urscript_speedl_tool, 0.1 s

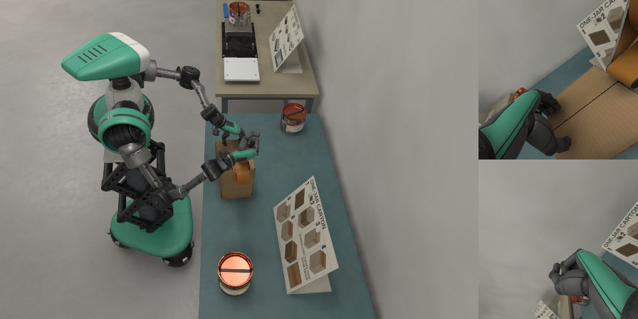R 87 908 890, 24 -21 95, 96 21 -19, 0, tips 35 65 101, 20 42 63, 6 41 64, -10 37 60, -22 34 59. L 16 1200 1098, 1 100 -1, -99 0 -13, 56, tips 15 -12 124, 21 -83 125, 4 -83 125, -12 -85 121, -27 -87 109. Base. Camera 2209, 3 77 64, 100 -4 0

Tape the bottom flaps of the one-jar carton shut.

speedl(in_tool([-0.005, -0.028, 0.072, -0.03, -0.24, -0.10]), a=5) # right
rq_move(255) # right
set_thumb([0.000, 0.000, 0.000]) # right
set_index([0.000, 0.000, 0.000]) # right
set_middle([0.000, 0.000, 0.000]) # right
set_ring([0.000, 0.000, 0.000]) # right
set_little([0.000, 0.000, 0.000]) # right
speedl(in_tool([0.000, 0.000, 0.000, 0.00, 0.00, 0.00]), a=5) # left
rq_move(100) # left
set_thumb([0.000, 0.000, 0.000]) # left
set_index([0.000, 0.000, 0.000]) # left
set_middle([0.000, 0.000, 0.000]) # left
set_ring([0.000, 0.000, 0.000]) # left
set_little([0.000, 0.000, 0.000]) # left
set_base([0.000, 0.000, 0.00])
